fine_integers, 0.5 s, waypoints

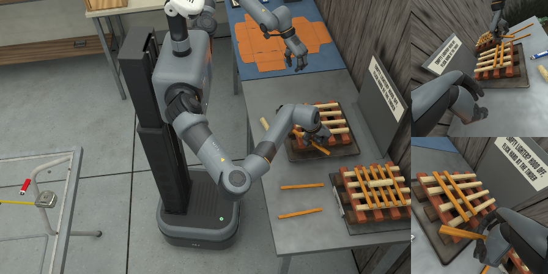R 532 -111 939, -17 -11 -98, 82 53 -21, 0, tips 17 34 107, 25 57 109, 6 45 63, -13 42 57. L 463 266 1004, 1 0 -100, -77 63 -1, 25, tips 17 -26 124, 25 -67 125, 6 -68 124, -13 -40 67. Base. Camera 350 -1026 2100, -15 61 -77, 99 14 -9
53188,-11084,93942,-14529,-26628,2800,0,1699,3446,10698,2485,5689,10856,560,4485,6332,-1347,4205,5708,46322,26577,100419,-13405,28308,-78,2467,1668,-2618,12359,2534,-6711,12470,560,-6759,12425,-1309,-4000,6652,0,0,0

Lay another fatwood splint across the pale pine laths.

55924,562,99190,-21032,-20893,4157,9,1846,3926,10452,2487,5115,10559,560,4489,6317,-1326,4131,5769,46320,26591,100407,-13406,28314,-96,2494,1675,-2596,12362,2507,-6721,12468,560,-6701,12422,-1326,-4004,6579,-2,0,-3
